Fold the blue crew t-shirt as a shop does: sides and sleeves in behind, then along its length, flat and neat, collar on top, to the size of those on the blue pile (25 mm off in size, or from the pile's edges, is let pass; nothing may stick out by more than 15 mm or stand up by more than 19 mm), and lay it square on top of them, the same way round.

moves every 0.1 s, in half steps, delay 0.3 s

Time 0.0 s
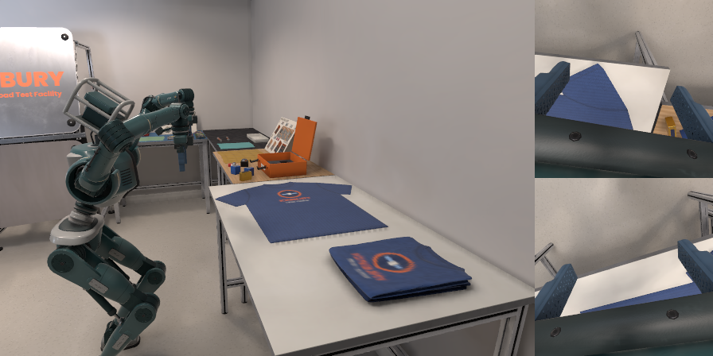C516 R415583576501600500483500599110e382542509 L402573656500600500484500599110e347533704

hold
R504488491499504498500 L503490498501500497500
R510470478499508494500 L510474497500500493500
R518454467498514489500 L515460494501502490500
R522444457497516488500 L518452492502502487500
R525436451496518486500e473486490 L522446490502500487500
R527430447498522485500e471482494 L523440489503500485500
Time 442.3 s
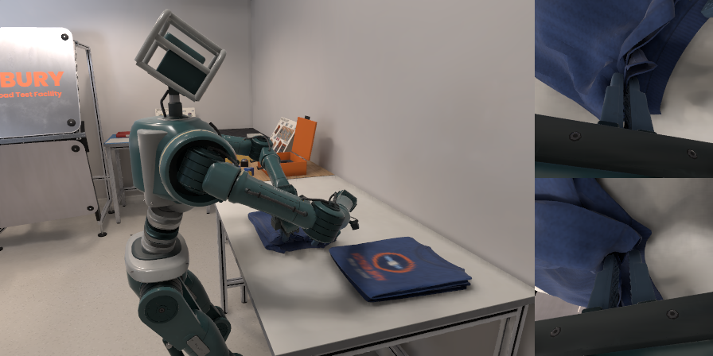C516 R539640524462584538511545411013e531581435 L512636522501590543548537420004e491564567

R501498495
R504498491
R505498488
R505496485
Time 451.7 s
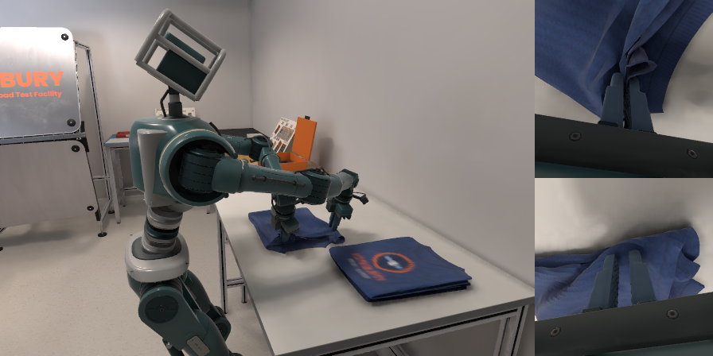C516 R559635544486596525527528408013e529570467 L512636522501590543548537420004e491564567

R504472479
R499472475
R497472471
R496470465
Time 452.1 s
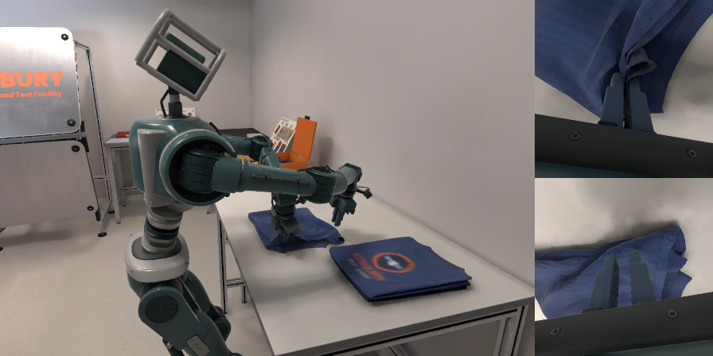C516 R562628540487596527527529408013e532566460 L512636522501590543548537420004e491564567

R494468462
R489466458
R488468459
R494480474
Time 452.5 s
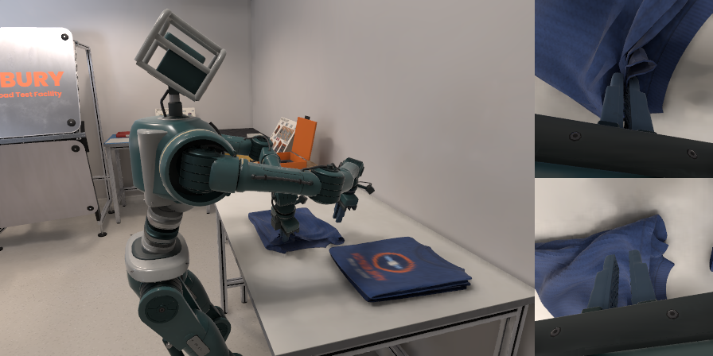C516 R561622534487596527527529408013e534564453 L512636522501590543548537420004e491564567

R499492491
R500500500
hold
R499502498501500502519
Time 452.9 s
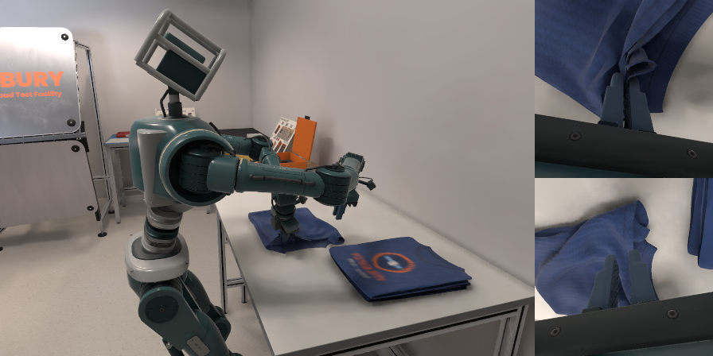C516 R559617527487595527527529408013e536561443 L512636522501590543548537420004e491564567

R501506495504500502500
R502512492508500502500
R503516489514500504500
R504520486517500506500
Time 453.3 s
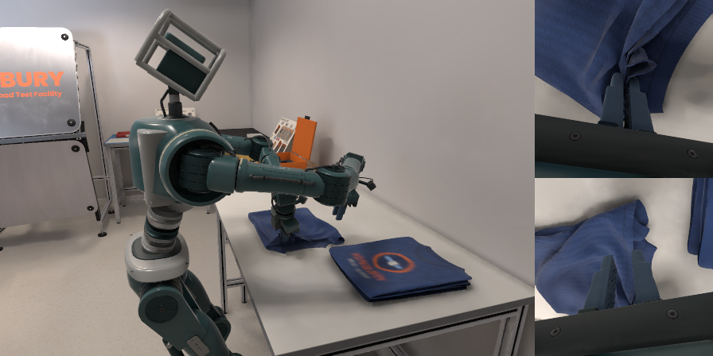C516 R560617527486595528527531409027e536562442 L512636522501590543548537420004e491564567

R506524483519500505500
R505526481519502505500
R505526481520502507500
R506524483520500507500
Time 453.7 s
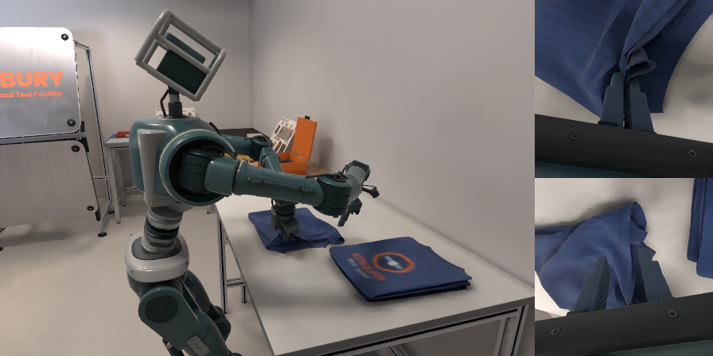C516 R560621524483591537525540412032e536565437 L512636522501590543548537420004e491564567

R506524483519500505500
R505522485517500506500
R504518486515500505500
R503514489511502503500
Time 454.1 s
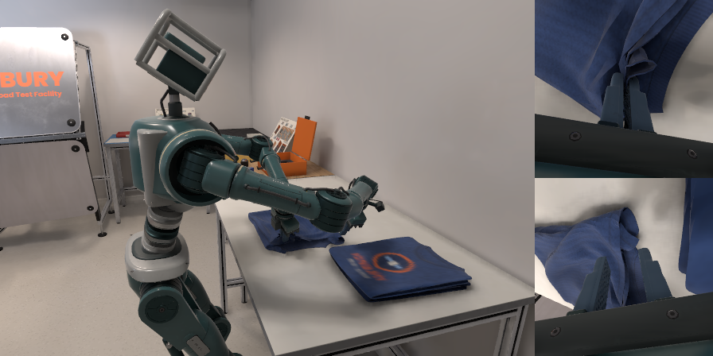C516 R562627520480584550523554419032e533572429 L512636522501590543548537420004e491564567

R501508495507502500500
hold
hold
R499506505491496496496
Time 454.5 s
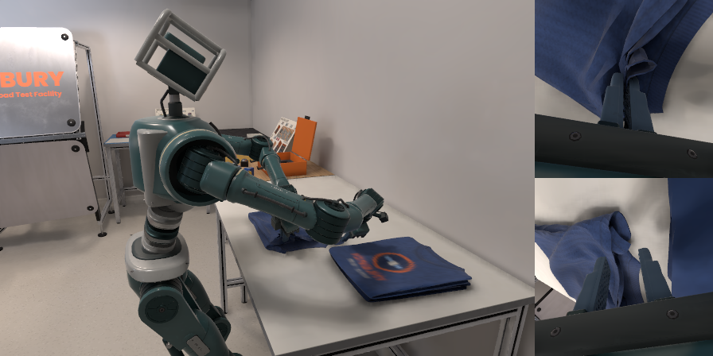C516 R562630517478578558521562425032e531577425 L512636522501590543548537420004e491564567

R498510508482494489500
R496510509481494488500
R496510509481494488500
R498510508481494490500
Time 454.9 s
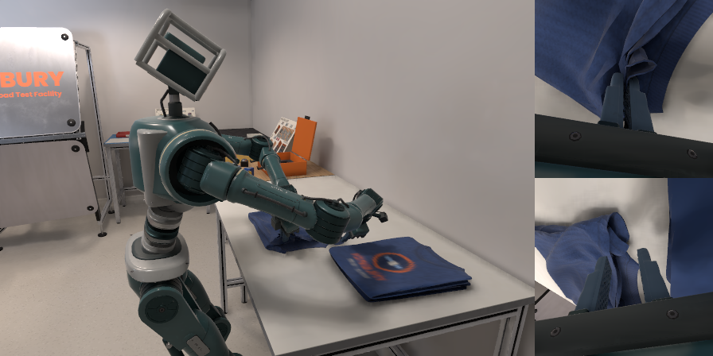C516 R562631518480582554525557422028e532576427 L512636522501590543548537420004e491564567

R498510508483494491500
R497512506483496491500
R497512506484496493500
R498512508487498494500
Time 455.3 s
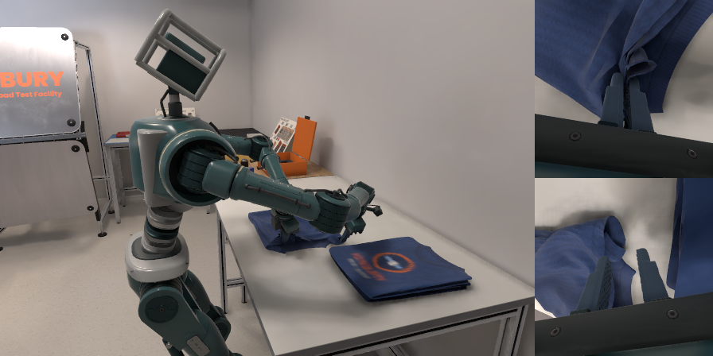C516 R562634520484590541532544416028e533573432 L512636522501590543548537420004e491564567

R499512505489498493500
R499512505489498493500
R499512505488500495500
R499512505491500496500
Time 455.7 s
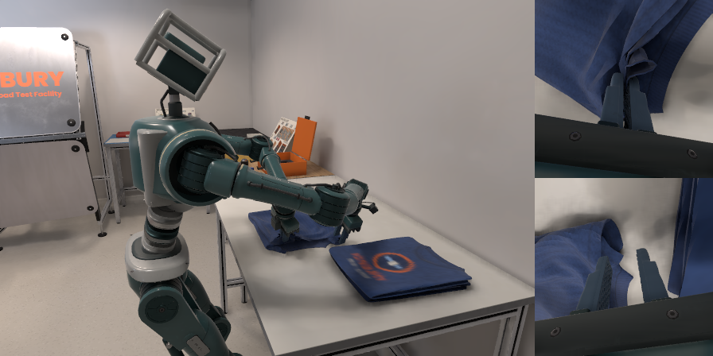C516 R561636521488594532536535413028e534572437 L512636522501590543548537420004e491564567

R499512505491500496500
R498514504491500496500
R498514504494500497500
R498514504494500497500
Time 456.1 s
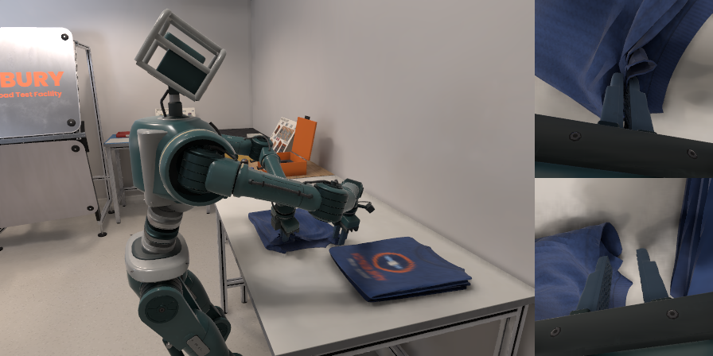C516 R561639523492597524537525411028e534571442 L512636522501590543548537420004e491564567

R498514504
R499508503497500499500
hold
hold
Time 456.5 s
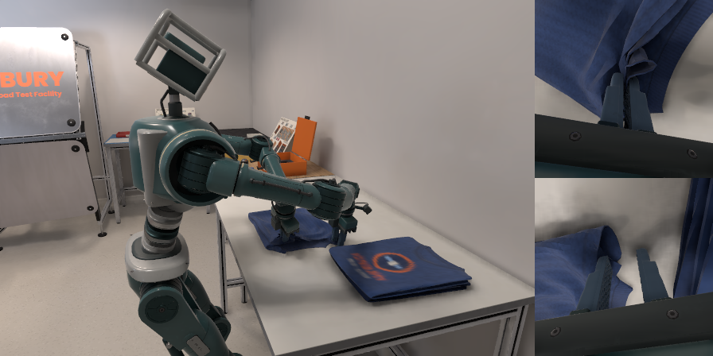C516 R560642524494598519538520410028e534571445 L512636522501590543548537420004e491564567

hold
R501500502500500500497
R499502503
R498502504500500500497
R498502504
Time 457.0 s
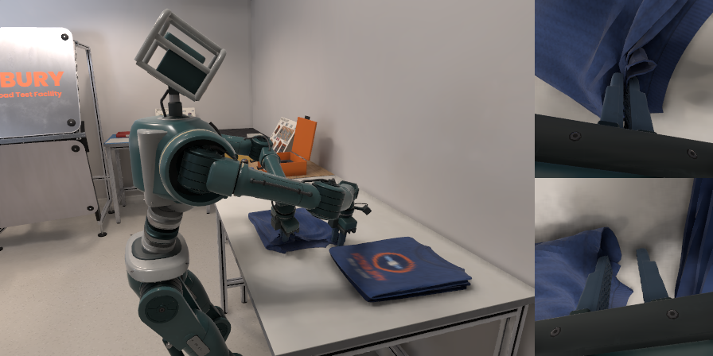C516 R560642524494598519538520410028e534572446 L512636522501590543548537420004e491564567

R499500503500500500497
R499502503
R499502505500500500497
hold
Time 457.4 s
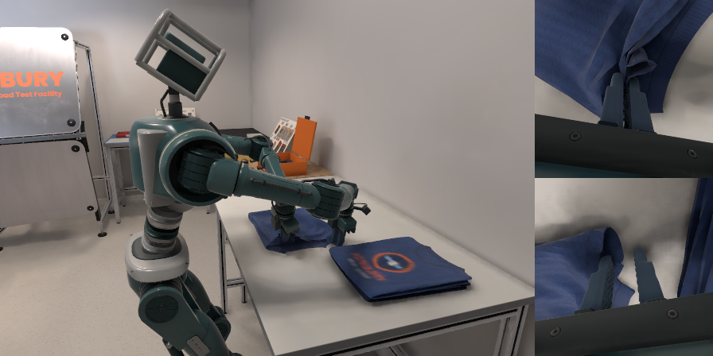C516 R560643524494598519538520410020e533572447 L512636522501590543548537420004e491564567

R499500503500500500497
hold
R501500502500500500497
hold
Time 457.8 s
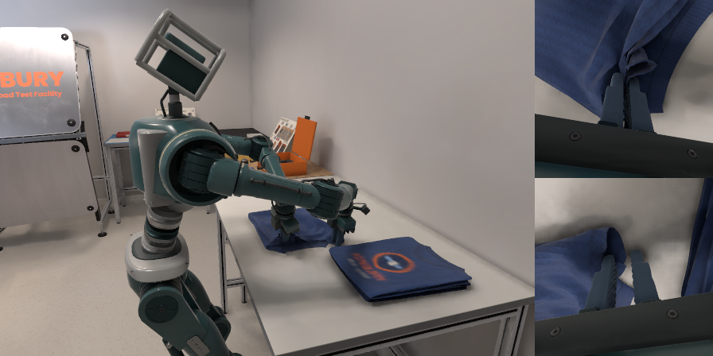C516 R560643525494598519538520410014e533572448 L512636522501590543548537420004e491564567

R500500500500500500497
hold
R500500500502500499497
hold
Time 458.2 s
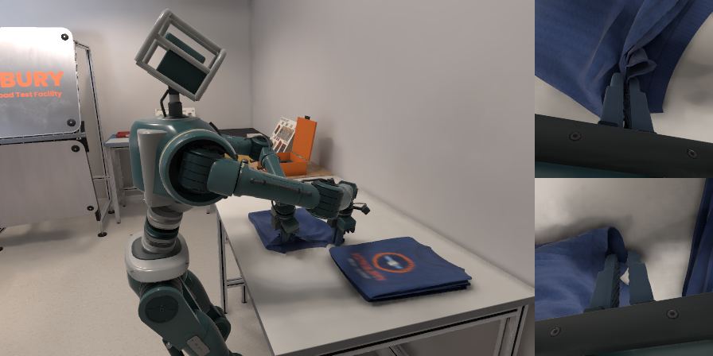C516 R560643525494598519538520410007e533572448 L512636522501590543548537420004e491564567

hold
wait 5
R500498500497500499528
R500494500
R500490500496500498500
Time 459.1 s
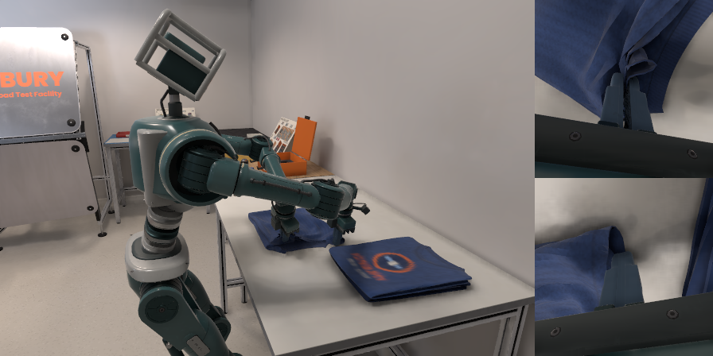C516 R560643526494598519538520410000e533572447 L512636522501590543548537420004e491564567

R502490499
R500494500496500500500
R500496500496500500500
R500496500497500499500
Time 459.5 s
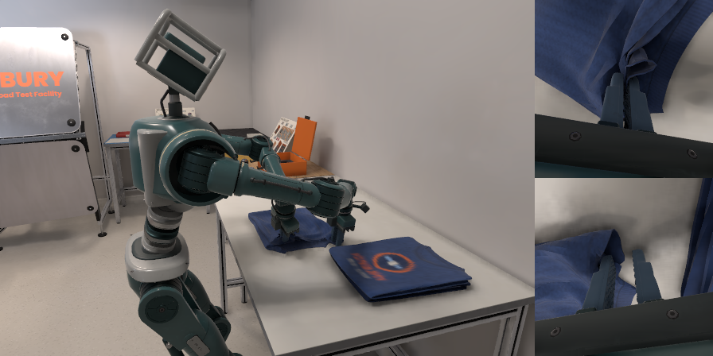C516 R560641525495598517538518409028e534571448 L512636522501590543548537420004e491564567

R501494497497500499500
R500496496496500498500
R501496497496500498500
R502498496496500500500
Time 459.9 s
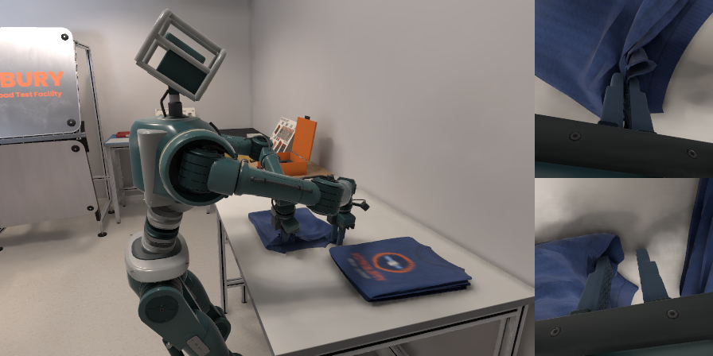C516 R560640525495599514538515409028e534570449 L512636522501590543548537420004e491564567

R502498496
R501500497497500499500
hold
hold
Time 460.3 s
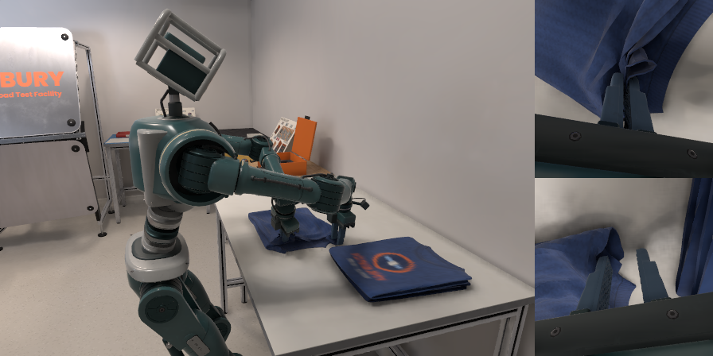C516 R560639524496599512538512408028e534569450 L512636522501590543548537420004e491564567

hold
R500502500
R497506499
R497510499
R500510500
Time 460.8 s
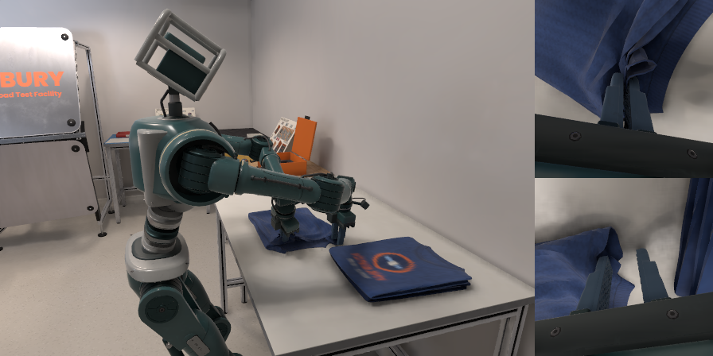C516 R560640524497599511538511408028e534569450 L512636522501590543548537420004e491564567

R500510500497500499500
R498510501
R498508501
R500508500
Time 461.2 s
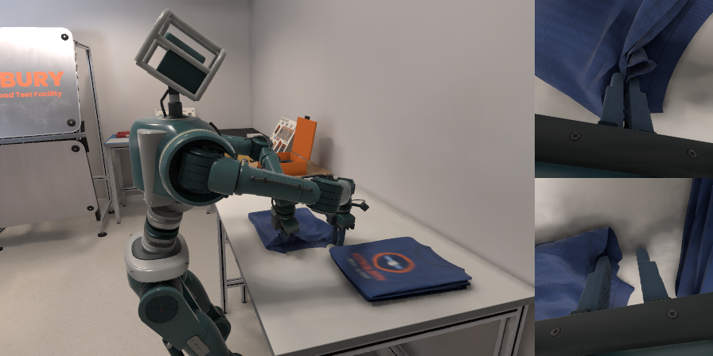C516 R560641524497599511538511408028e533570450 L512636522501590543548537420004e491564567

hold
hold
hold
hold
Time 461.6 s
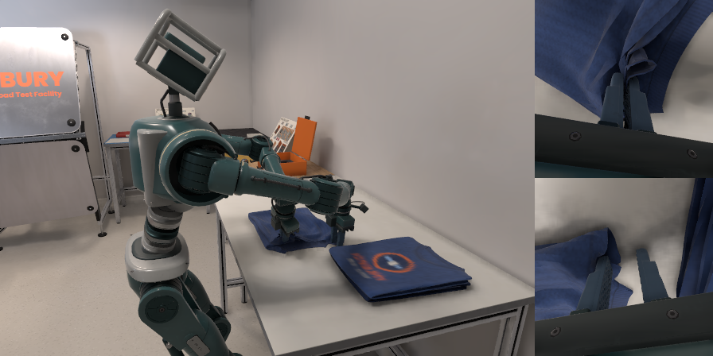C516 R560643524497599510538510408028e533571451 L512636522501590543548537420004e491564567

R498502501500500500497
hold
R498502501499500498497
hold
R499502503498500501497
R499502503498500501500
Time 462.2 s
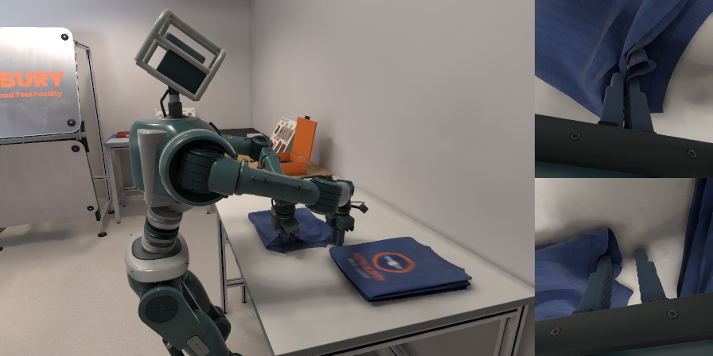C516 R560643524497599510538510408022e533571451 L512636522501590543548537420004e491564567

R501502502497500499497
R500502500
R500504500500500500497
R500504500500500500500
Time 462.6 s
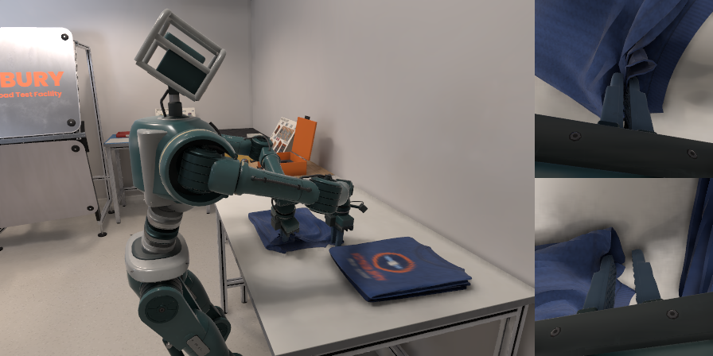C516 R559643525497600508538509408016e533571452 L512636522501590543548537420004e491564567

R502504499499502498497
hold
R502504499498500501497
L500500500
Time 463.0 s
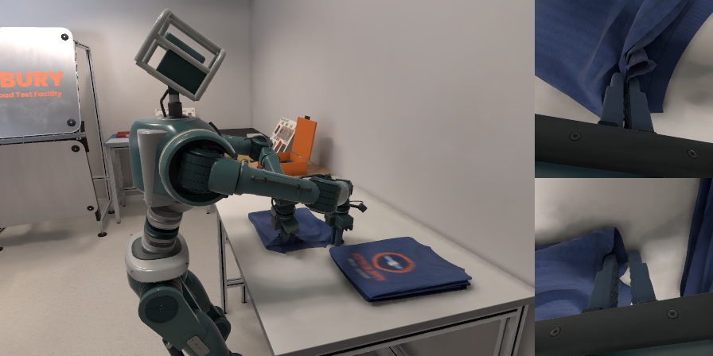C516 R559643525498600508538509408011e533571453 L512636522501590543548537420004e491564567

R502506499500500500497
hold
hold
hold
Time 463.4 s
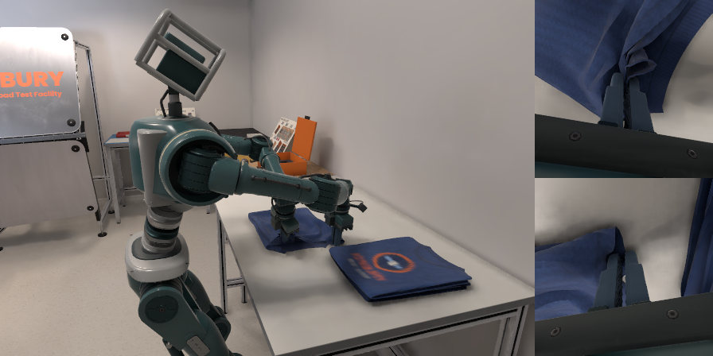C516 R559643525497600508538508408002e533570453 L512636522501590543548537420004e491564567

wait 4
R501498497
R501492495
R503484494500502500500
R504478495
R502480496500502500500
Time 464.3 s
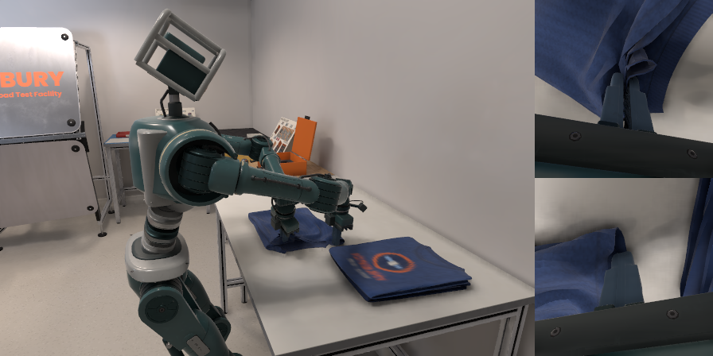C516 R559643525498600508538508408000e533570453 L512636522501590543548537420004e491564567

R502484496
hold
hold
hold
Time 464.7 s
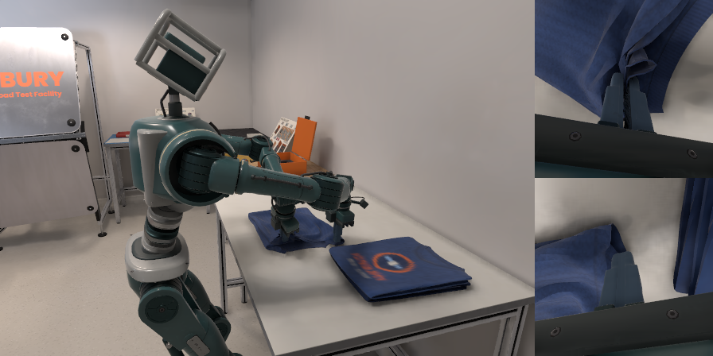C516 R560639524498600508537508407000e534568451 L512636522501590543548537420004e491564567

hold
R504490502500502500540
R509482504500504500540
R510478506500504500540
R509482504498504501500
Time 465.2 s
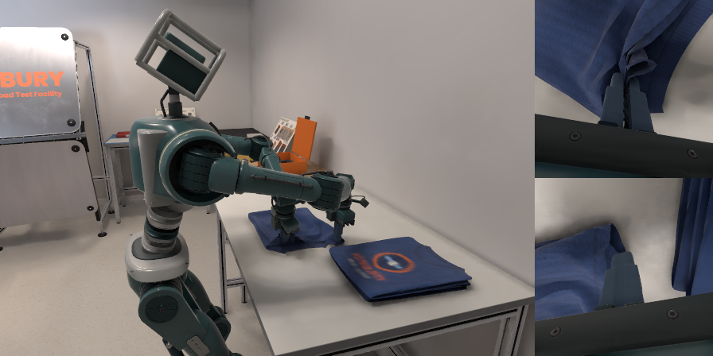C516 R560637524498600508536508407004e534568451 L512636522501590543548537420004e491563567

R507486505
R508490507500502500500
R510492506500504500500
R510494506500504500500
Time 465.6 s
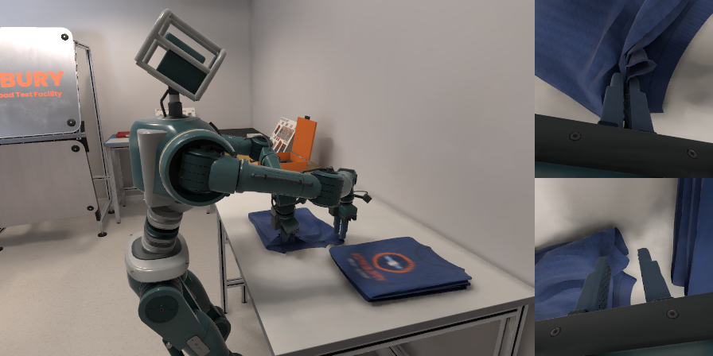C516 R562633525497600507534508406035e534566452 L512636522501590543548537420004e491564567

R508498507
R507500508500502500500
R505502509
R505502509501502497500
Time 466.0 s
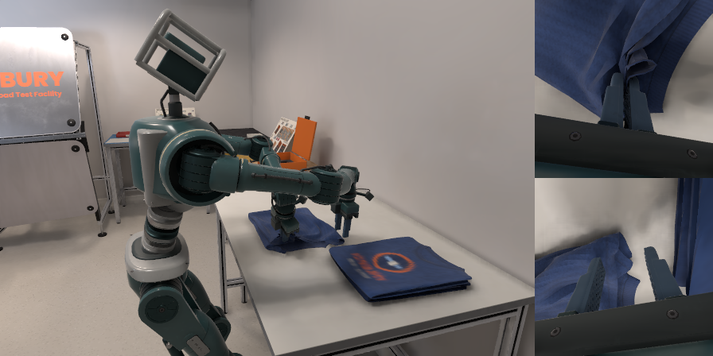C516 R564632526498600508532508405044e534565454 L512636522501590543548537420004e491564567

R506504510501502497500
R505506513
R504510514500502500500
R504512511501502497500
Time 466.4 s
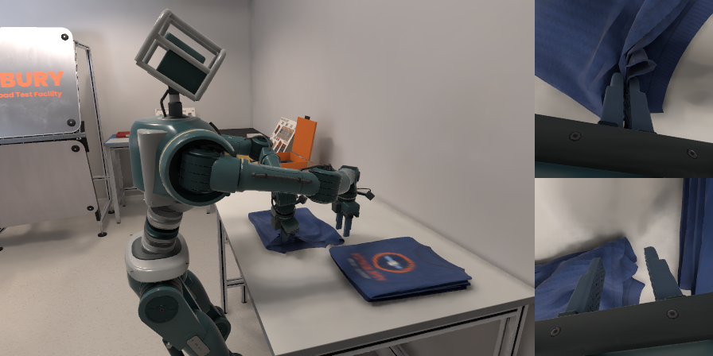C516 R566632528499600508530508405044e533565457 L512636522501590543548537420004e491564567

R501508506501502497500
hold
R500500500
hold
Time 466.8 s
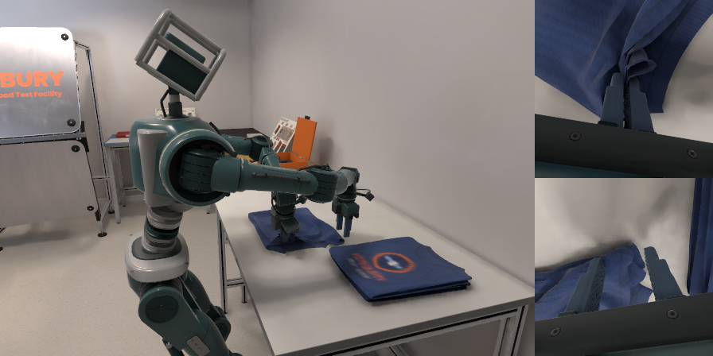C516 R566634530500600508529508405044e532566460 L512636522501590543548537420004e491564567

hold
R500504500
R498510501
R498516501
R498518501499500503500
R497518499
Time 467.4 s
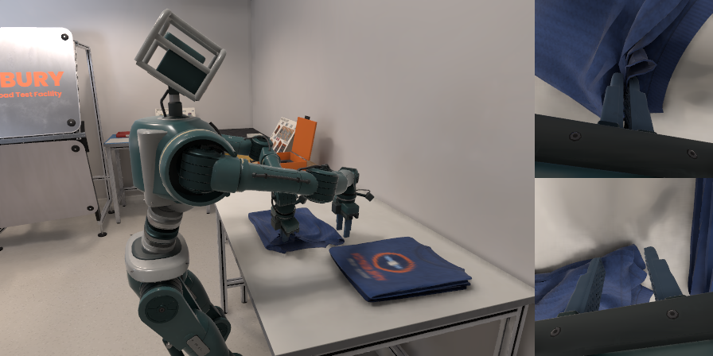C516 R566635530500600508529508405044e532567460 L512636522501590543548537420004e491564567

R498518501
R498520501
R498518501
R497516499
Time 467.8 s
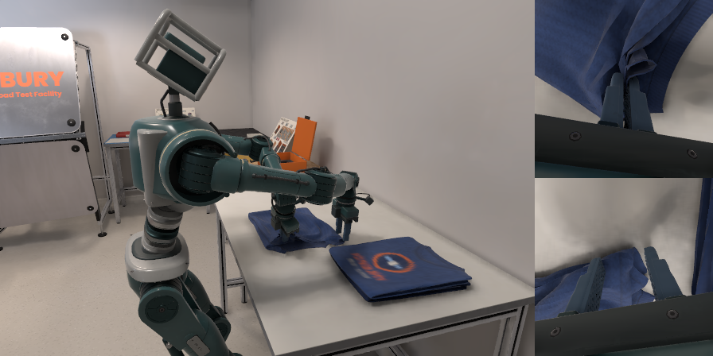C516 R566639531498600508529508405044e531569462 L512636522501590543548537420004e491564567

R499512498499500503500
R500506500
hold
hold
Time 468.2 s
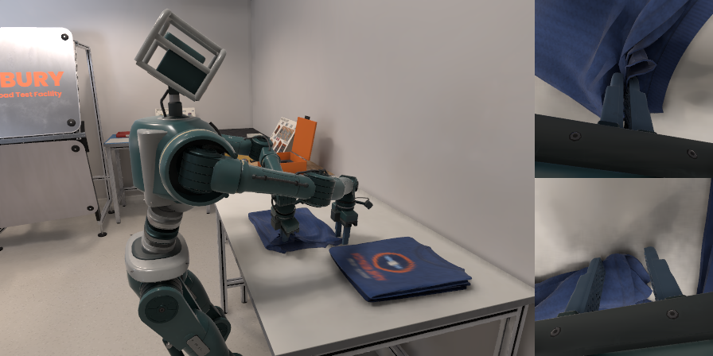C516 R565642531499600508529508405044e530570462 L512636522501590543548537420004e491564567

R500502500499500498497
hold
R500504500500500500497
hold
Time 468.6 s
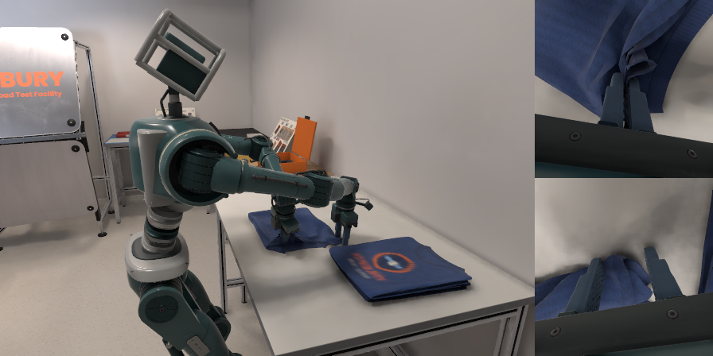C516 R565643531497600508529508405044e530571463 L512636522501590543548537420004e491564567

R499502498500500500497
hold
R502504499497500499497
R502504499
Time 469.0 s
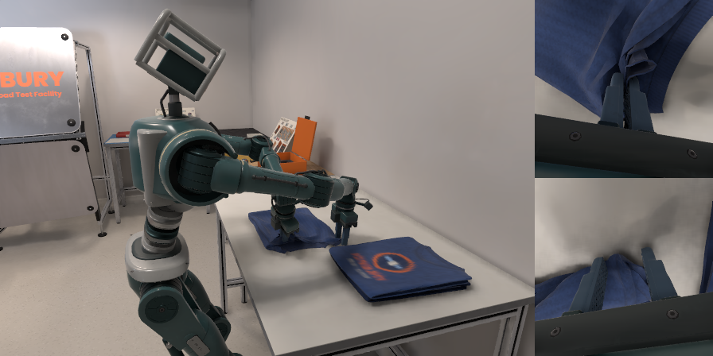C516 R565643531497600508529509405038e530571463 L512636522501590543548537420004e491564567

R501502497500500500497
R501504497500500500500
R501504497499500498497
hold
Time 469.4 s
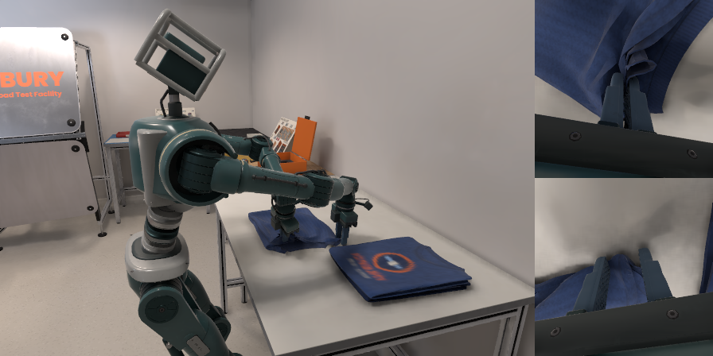C516 R565643531497600508529508405033e530571463 L512636522501590543548537420004e491564567

R502504499498500501497
hold
R499504498500500500497
R501504497499500498500
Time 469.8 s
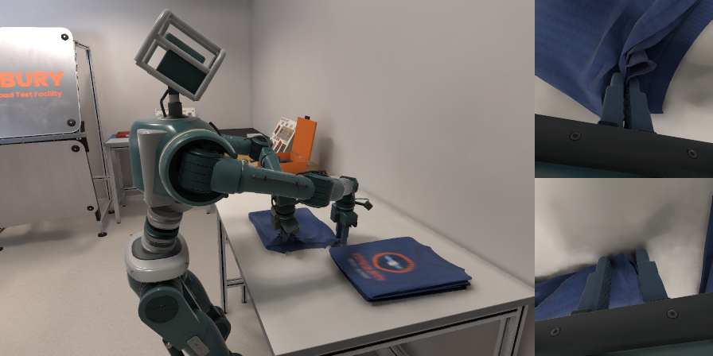C516 R565643531498600508529508405027e530570463 L512636522501590543548537420004e491564567

R501504497499500498497
hold
R501504497498500501497
hold
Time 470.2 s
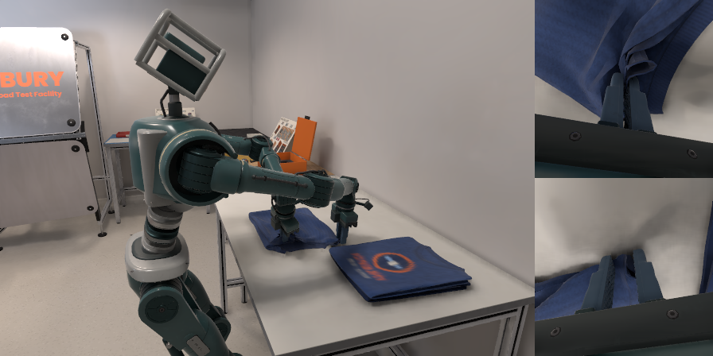C516 R565643531498600508529508405019e530570463 L512636522501590543548537420004e491564567

R501504497499500498497
R501504497499500498500
R501504497500500500497
hold
